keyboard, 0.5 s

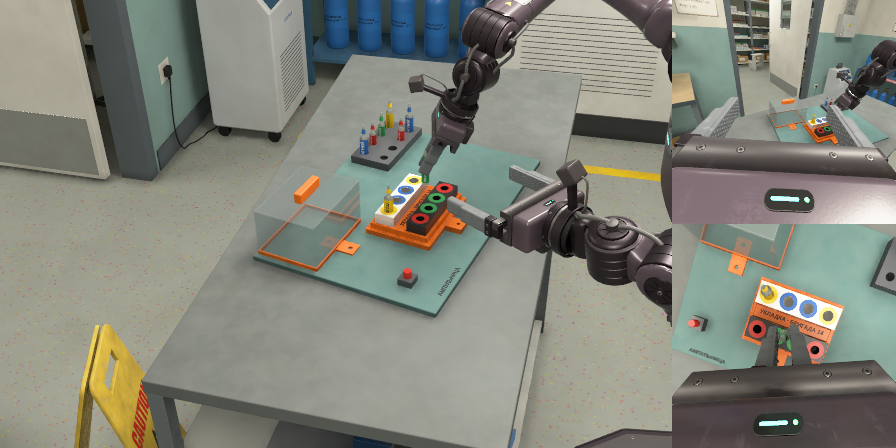R 124 944 1478, -41 91 3, 8 0 100, 14. L 171 712 1045, -63 7 78, 78 3 63, 110. Base. Camera 1087, -3 59 81, 100 5 0

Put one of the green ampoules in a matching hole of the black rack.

R> d5 f33 s17 q1 x3
